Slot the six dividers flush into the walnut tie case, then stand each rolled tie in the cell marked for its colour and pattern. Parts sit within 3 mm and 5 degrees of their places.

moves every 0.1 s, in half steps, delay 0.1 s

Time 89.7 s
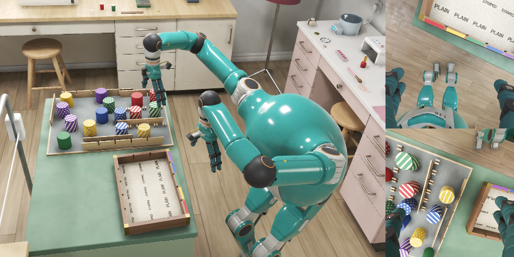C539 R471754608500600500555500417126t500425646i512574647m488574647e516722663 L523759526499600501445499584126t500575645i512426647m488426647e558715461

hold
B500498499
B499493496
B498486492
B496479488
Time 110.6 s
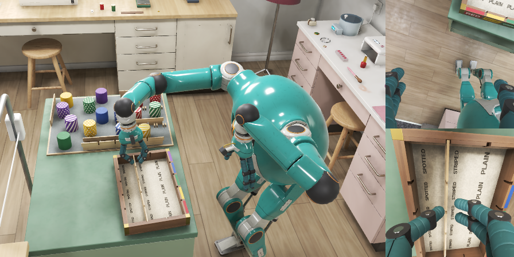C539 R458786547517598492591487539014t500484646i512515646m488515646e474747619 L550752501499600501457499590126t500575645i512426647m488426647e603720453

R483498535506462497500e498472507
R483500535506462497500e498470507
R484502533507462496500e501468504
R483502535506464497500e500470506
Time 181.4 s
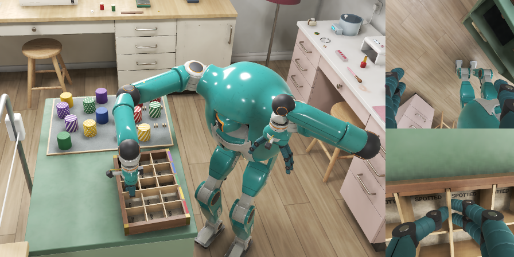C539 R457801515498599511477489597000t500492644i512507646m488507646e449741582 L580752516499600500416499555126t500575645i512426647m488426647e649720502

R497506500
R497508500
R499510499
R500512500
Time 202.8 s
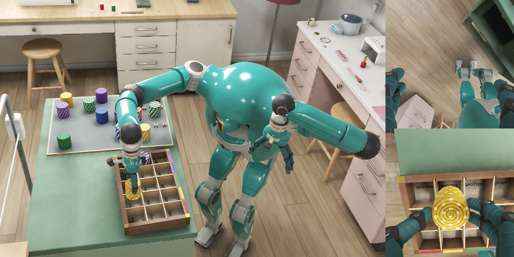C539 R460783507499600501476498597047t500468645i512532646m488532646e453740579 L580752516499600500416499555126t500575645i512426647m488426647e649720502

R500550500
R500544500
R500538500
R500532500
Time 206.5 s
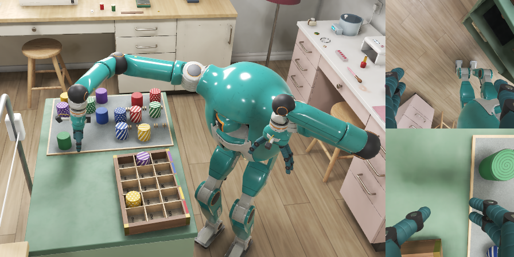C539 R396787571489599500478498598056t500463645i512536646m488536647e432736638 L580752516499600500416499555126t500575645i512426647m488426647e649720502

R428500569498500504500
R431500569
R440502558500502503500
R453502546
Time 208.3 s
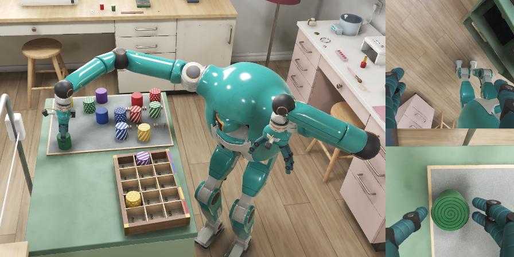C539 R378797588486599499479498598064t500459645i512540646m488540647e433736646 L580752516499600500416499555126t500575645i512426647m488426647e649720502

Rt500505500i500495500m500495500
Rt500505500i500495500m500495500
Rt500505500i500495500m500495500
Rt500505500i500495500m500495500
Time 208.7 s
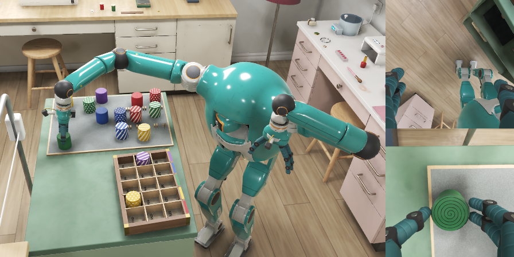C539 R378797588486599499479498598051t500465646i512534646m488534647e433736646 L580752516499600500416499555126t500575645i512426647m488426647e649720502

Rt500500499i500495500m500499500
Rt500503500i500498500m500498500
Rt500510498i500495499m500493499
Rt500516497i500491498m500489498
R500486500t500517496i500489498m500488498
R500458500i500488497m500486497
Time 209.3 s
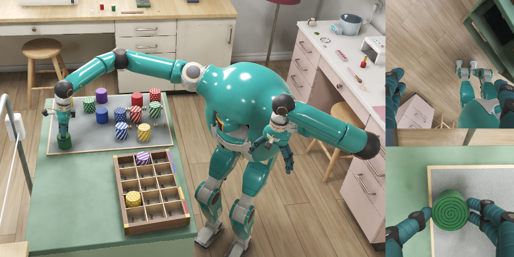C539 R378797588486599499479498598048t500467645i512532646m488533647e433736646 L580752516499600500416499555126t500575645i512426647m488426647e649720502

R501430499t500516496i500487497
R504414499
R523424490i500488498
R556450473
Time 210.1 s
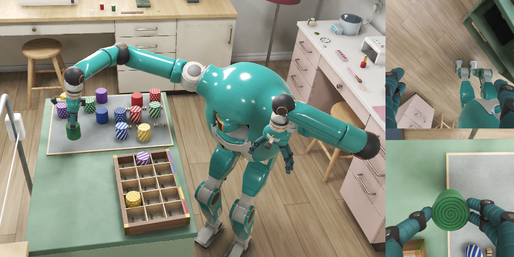C539 R397777578486599499479498598047t500468645i512532646m488533647e434731646 L580752516499600500416499555126t500575645i512426647m488426647e649720502

R600500452
R598500450e496500469
R598500450e496500463
R600500452
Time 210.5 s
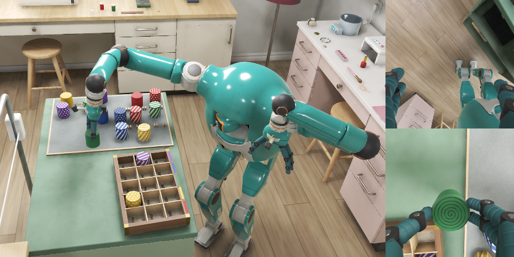C539 R418777567485599498478498598047t500468645i512532646m488533647e433731640 L580752516499600500416499555126t500575645i512426647m488426647e649720502

R600502452501498499500
R598498450
R600500452
R600500452
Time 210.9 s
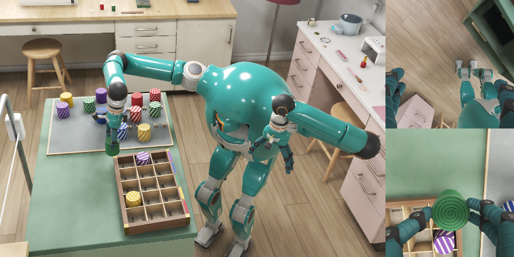C539 R440777557485599499477498597047t500468645i512532646m488533647e433733627 L580752516499600500416499555126t500575645i512426647m488426647e649720502

R600500452e510504423
R600500452500498497500e517496419
R600500452e525484417
R600500452e532484414
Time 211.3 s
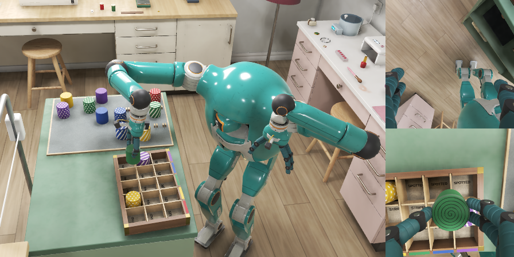C539 R461777546486599499476498597047t500468645i512532646m488533647e436732609 L580752516499600500416499555126t500575645i512426647m488426647e649720502

R597500452e536488415
R595500453500498500500e541476421
R585504460e541476432
R566514469
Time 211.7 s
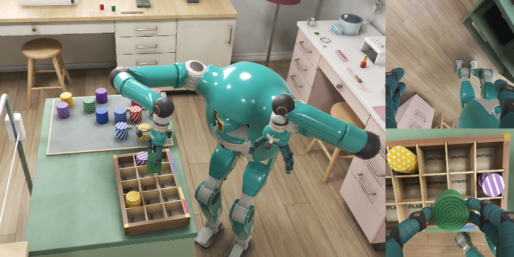C539 R482777536486599499476498597047t500468645i512532646m488533647e445728592 L580752516499600500416499555126t500575645i512426647m488426647e649720502

R540518482
R516508491
hold
hold
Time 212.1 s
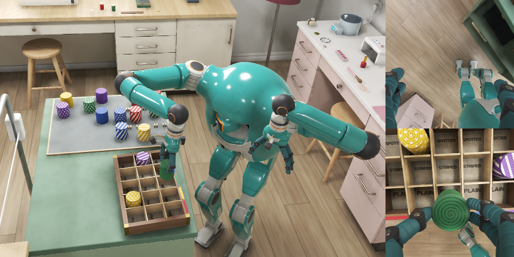C539 R489780532486599499476498597047t500468645i512532646m488533647e448729587 L580752516499600500416499555126t500575645i512426647m488426647e649720502

R500500500
R500512500
R500534500
R500550500501500499500
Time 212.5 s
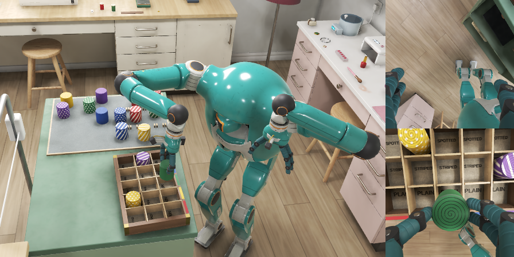C539 R489782532486599498476498597047t500468645i512532646m488533647e447731587 L580752516499600500416499555126t500575645i512426647m488426647e649720502

R500552500
R501548499
R500544500
R500538500
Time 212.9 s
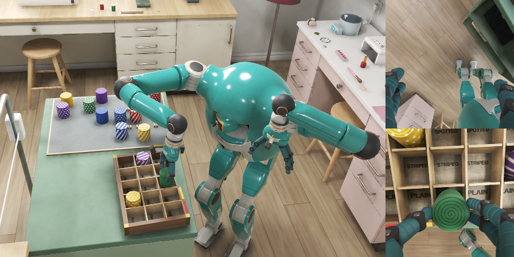C539 R489792532486599499476498597047t500468645i512532646m488533647e447737587 L580752516499600500416499555126t500575645i512426647m488426647e649720502

R500530500
R500520500
R500508500
hold
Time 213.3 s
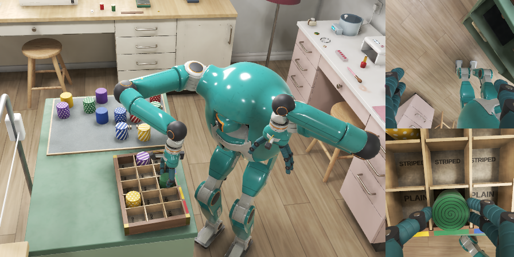C539 R489798532486599499476498597047t500468645i512532646m488533647e446739587 L580752516499600500416499555126t500575645i512426647m488426647e649720502

hold
Rt500508499i500494499m500493499
Rt500499500i500499500m500499500
Rt500498500i500501500m500501500
Rt500498500i500503500m500503500
Rt500497500i500504500m500504500
Ri500503500m500503500
Rm500501500
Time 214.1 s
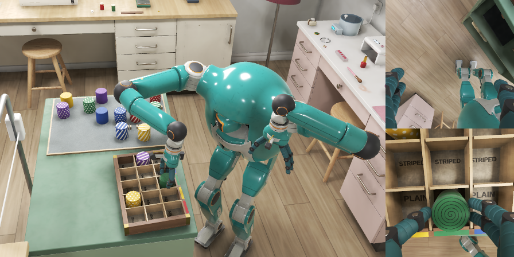C539 R489798532486599499476498597056t500463645i512536646m488537647e446739587 L580752516499600500416499555126t500575645i512426647m488426647e649720502

hold
R500482500
R499452501
R485438516500504500500
R464448544500508500500
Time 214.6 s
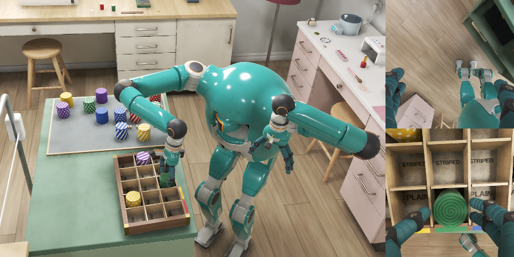C539 R489792532486599499476498597056t500463645i512536646m488537647e446735588 L580752516499600500416499555126t500575645i512426647m488426647e649720502

R445468567500512497500
R436488578500514497500e457486592
R433498581501514499500e459486603
R432500582503514497500
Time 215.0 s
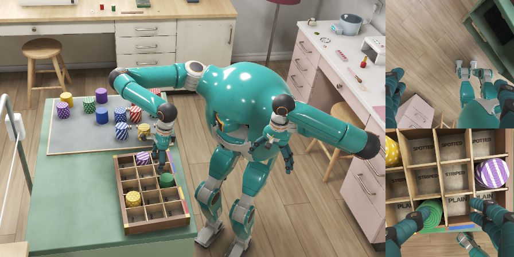C539 R477786547488599499485499599056t500463645i512536646m488537647e437731607 L580752516499600500416499555126t500575645i512426647m488426647e649720502

R432502582502514496500
R433504584502514496500
R431502585501514499500
R432500582501514499500
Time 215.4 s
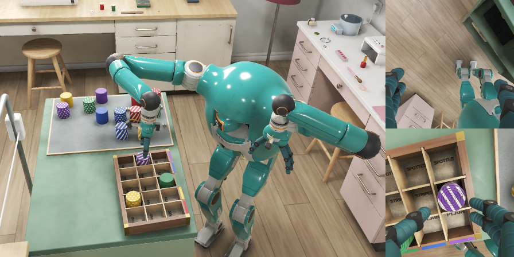C539 R463786565490600501495498600056t500463645i512536646m488537647e433729633 L580752516499600500416499555126t500575645i512426647m488426647e649720502

R432500582500514497500
R432502582500516497500
R431502585501516499500
R433502584501514499500
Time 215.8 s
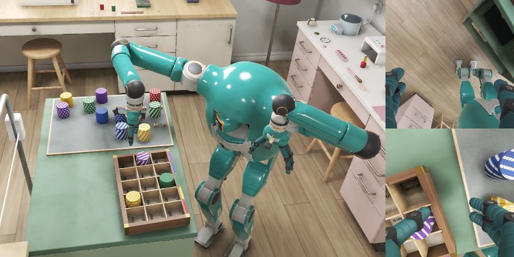C539 R448787583492600502506498600056t500463645i512536646m488537647e438725657 L580752516499600500416499555126t500575645i512426647m488426647e649720502

R432500582500514497500
R430500584500514497500e546478580
R433502584500514497500e545484570
R434502582500514497500
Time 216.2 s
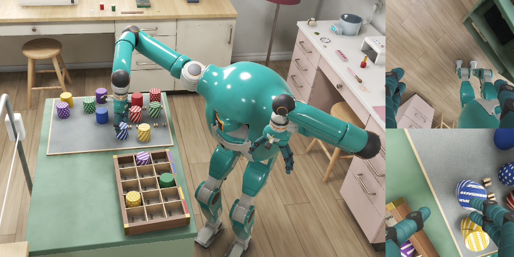C539 R434787601495600503517498599056t500463645i512536646m488537647e448720675 L580752516499600500416499555126t500575645i512426647m488426647e649720502

R432502582500514497500
R430502584499514499500
R432502582500516500500
R433500584501516499500e525496524
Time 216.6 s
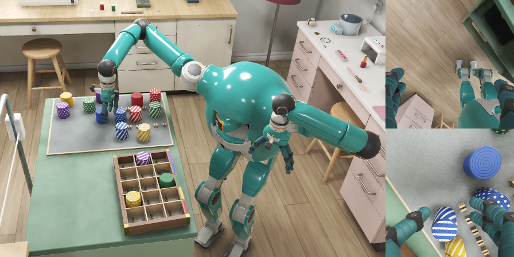C539 R419787619497600502527499596056t500463645i512536646m488537647e456716684 L580752516499600500416499555126t500575645i512426647m488426647e649720502

R433500584500514497500e518500519
R432500582499514499500e512500513
R432502582499514499500e507500507
R434504582500514497500e500502500
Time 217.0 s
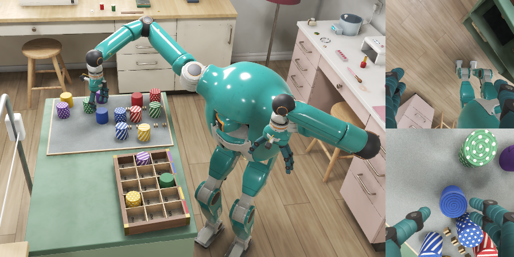C539 R405787638499600502538499593056t500463645i512536646m488537647e459716687 L580752516499600500416499555126t500575645i512426647m488426647e649720502

R440502574501514499500e494504497
R449500563500512500500
R464500541
R484500518
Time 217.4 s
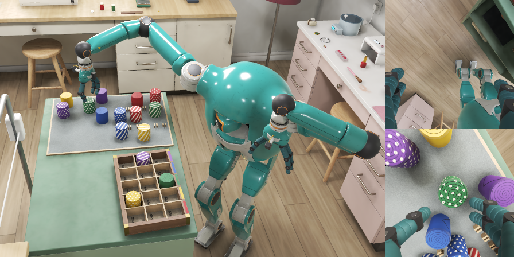C539 R393788653501600501546499589056t500463645i512536646m488537647e457717686 L580752516499600500416499555126t500575645i512426647m488426647e649720502

R497500503
hold
hold
R503520497500502500500t500495500i500505500m500504500
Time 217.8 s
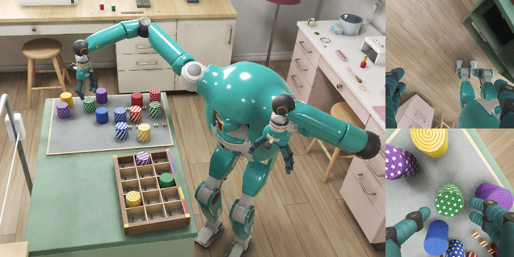C539 R392788654501600501546499589056t500463645i512536646m488537647e457717686 L580752516499600500416499555126t500575645i512426647m488426647e649720502

R503540494
R503548494
R501542499
R500524500
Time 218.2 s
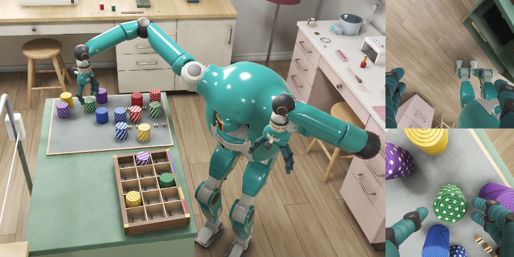C539 R393795653501600501547498588064t500459645i512540646m488540647e456718684 L580752516499600500416499555126t500575645i512426647m488426647e649720502

R500508500
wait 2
Rt500504500i500496500m500496500
Rt500505500i500495500m500495500
Rt500505500i500495500m500495500
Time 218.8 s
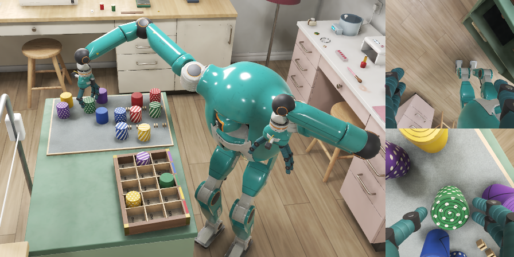C539 R393797653501600501547499588062t500460645i512539646m488539647e456718684 L580752516499600500416499555126t500575645i512426647m488426647e649720502

Rt500505500i500495500m500495500
Rt500505500i500495500m500495500
Rt500505500i500495500m500495500
Rt500505500i500495500m500495500
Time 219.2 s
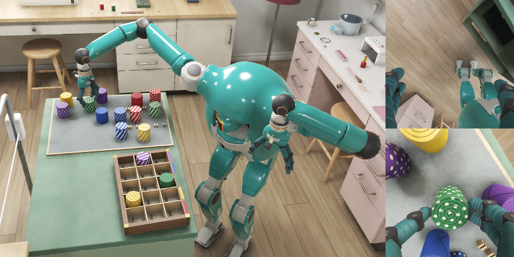C539 R393797653501600501547499588051t500465646i512534647m488533647e456718684 L580752516499600500416499555126t500575645i512426647m488426647e649720502

Rt500501500i500499500m500499500
Rt500507498i500496499m500495499
Rt500513497i500491498m500491498
R500496500t500517496i500488498m500488497
R500472500t500515496m500488497
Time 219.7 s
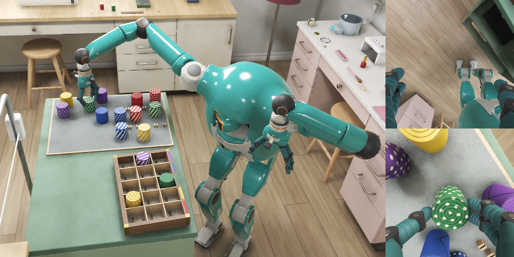C539 R393797653501600501547499588047t500468645i512532646m488532647e456718684 L580752516499600500416499555126t500575645i512426647m488426647e649720502

R500444500t500516496i500487497m500487497
R501424499e511498509
R503418492e508498506
R517434465e503496500
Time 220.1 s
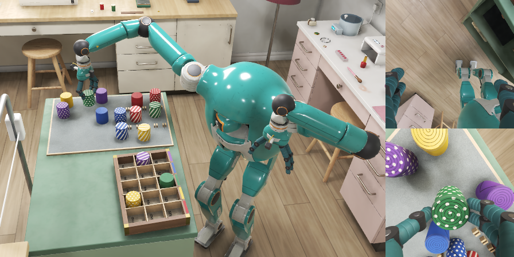C539 R393783652501600501547499588047t500468645i512532646m488532646e458717686 L580753516499600500416499555126t500575645i512426647m488426647e649720502

R534458433e496496496
R543480411e489500488
R546494403e482500481
R549502403501502499500e477506478
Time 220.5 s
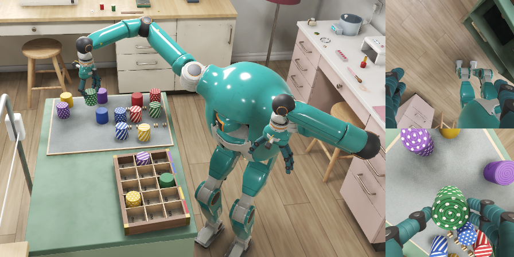C539 R401777635500600502547498588047t500468645i512532646m488532646e456716684 L580753516499600500416499555126t500575645i512426647m488426647e649720502

R549500403e471510472
R548500401499502499500
R548500401
R548500404
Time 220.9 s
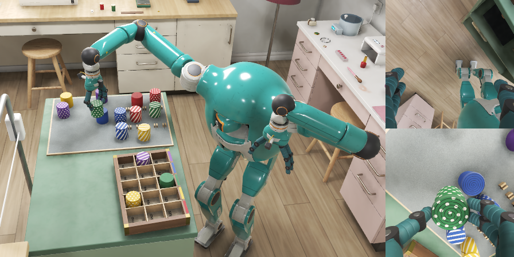C539 R411777614501600502548498588047t500468645i512532646m488532646e449719676 L580752516499600500416499555126t500575645i512426647m488426647e649720502

R548500404
R548500404500502500500
R548500401
R548500401
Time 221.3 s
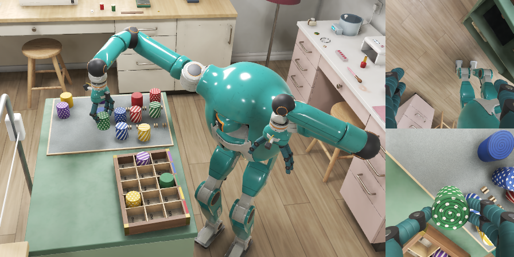C539 R422777593501600502549498587047t500468645i512532646m488532646e441723663 L580752516499600500416499555126t500575645i512426647m488426647e649720502

R549500403497502500500
R548500404e472518414
R549500403e478512406
R548498401e484512403
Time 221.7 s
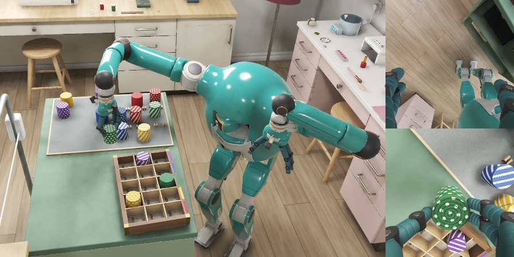C539 R432777572501600501549498587047t500468645i512532646m488532646e434727645 L580752516499600500416499555126t500575645i512426647m488426647e649720502

R549500403e490518401
R548500404499502499500e497518399
R548500404e504516395
R548500404e513508399
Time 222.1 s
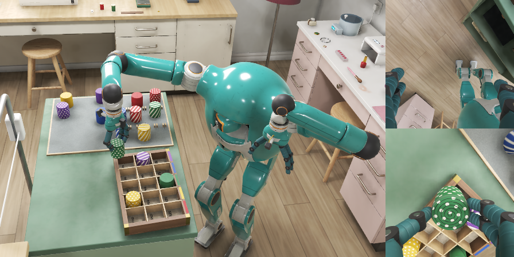C539 R442777551501600501550498586047t500468645i512532646m488532646e433731623 L580752516499600500416499555126t500575645i512426647m488426647e649720502

R549500403
R548500404500502500500
R545502410
R535512429
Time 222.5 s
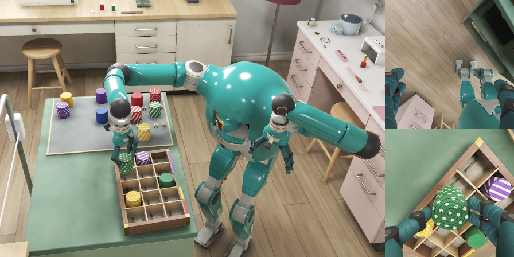C539 R452777530501600502551498586047t500468645i512532646m488532646e439732601 L580752516499600500416499555126t500575645i512426647m488426647e649720502

R526520452
R512514475
hold
R500500500
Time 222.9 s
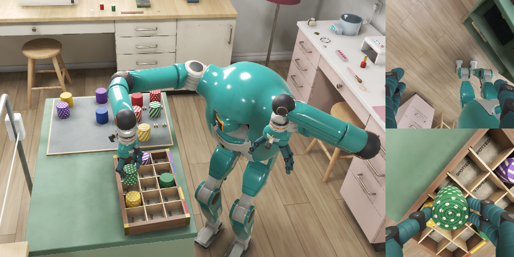C539 R455780523501600502551498586047t500468645i512532646m488532646e442734595 L580752516499600500416499555126t500575645i512426647m488426647e649720502

hold
R500504500
R500522500
R500544500
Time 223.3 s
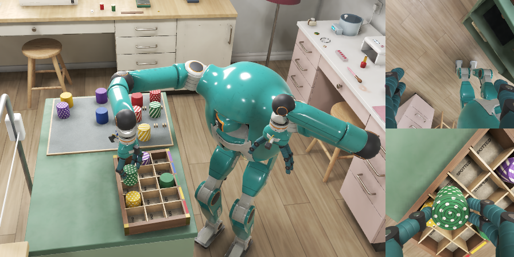C539 R455782523501600501551498586047t500468645i512532646m488532646e442735595 L580752516499600500416499555126t500575645i512426647m488426647e649720502

R500552500
R501550499
R501546501
R501542501
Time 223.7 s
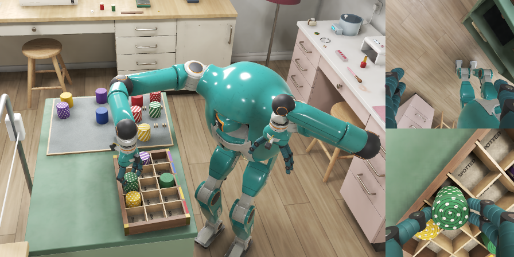C539 R456793523501600502551498586047t500468645i512532646m488532646e441740595 L580752516499600500416499555126t500575645i512426647m488426647e649720502

R500532500
R500524500
R500512500
R500504500
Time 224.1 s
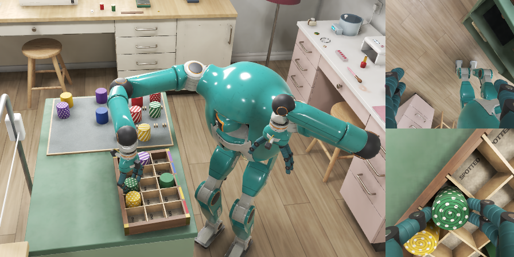C539 R456798524501600501551498586047t500468645i512532646m488532646e441742596 L580752516499600500416499555126t500575645i512426647m488426647e649720502

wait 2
Rt500508498i500494499m500493499
Rt500500501i500500501m500499500
Rt500499500i500501500m500502500
Rt500498500i500503500m500503500
Rt500497500i500503500m500503500
hold
Rt500498500
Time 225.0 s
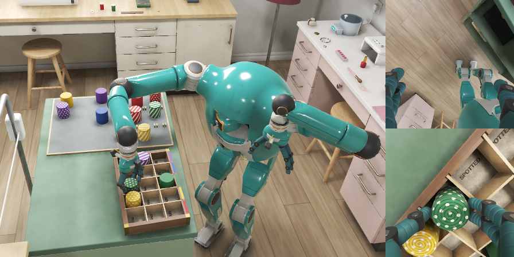C539 R455798524501600501551498586055t500463646i512535647m488535647e441742596 L580752516499600500416499555126t500575645i512426647m488426647e649720502

Ri500501500m500501500
R500482500
R500450500
R485436516501502501500
R463448548
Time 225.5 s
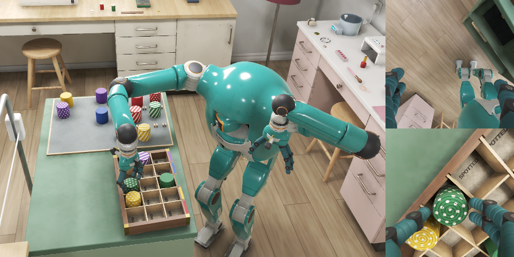C539 R455791524501600501551499586056t500463646i512536647m488536646e440738597 L580752516499600500416499555126t500575645i512426647m488426647e649720502

R443470571501502501500
R434488582503502503500
R434498585503502503500e475482585
R433502586503502503500
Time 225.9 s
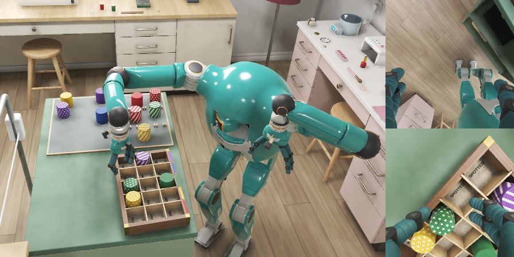C539 R443786539499600503552498585056t500463646i512536647m488536646e435735614 L580752516499600500416499555126t500575645i512426647m488426647e649720502

R433500586
R431502585501502501500
R431502585503504503500
R430502586503504503500
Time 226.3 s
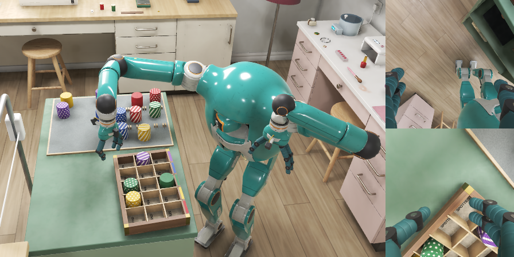C539 R429786558498600503554499584056t500463646i512536647m488536646e432732632 L580752516499600500416499555126t500575645i512426647m488426647e649720502

R433500586503502503500
R433500586503502503500
R433502586
R431502585503504503500
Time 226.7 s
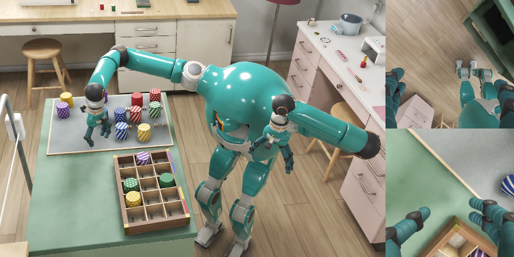C539 R414786577496600505556498583056t500463646i512536647m488536646e434730648 L580752516499600500416499555126t500575645i512426647m488426647e649720502

R431500585
R431500585501502504500
R433502586501502504500
R433502586503504503500
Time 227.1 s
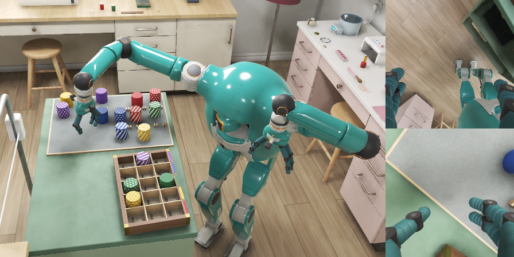C539 R400786596494600506557499582056t500463646i512536647m488536646e438726659 L580752516499600500416499555126t500575645i512426647m488426647e649720502

R431502585
R431502585503502503500
R433502586503502503500
R433500586503502503500
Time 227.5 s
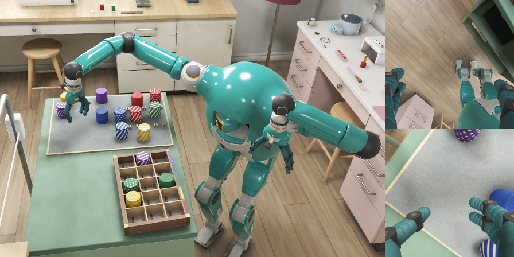C539 R385787614492599508559498581056t500463646i512536647m488536646e441725664 L580752516499600500416499555126t500575645i512426647m488426647e649720502

R431500585501502504500
R433502584501504504500
R439502578
R449502566503502503500
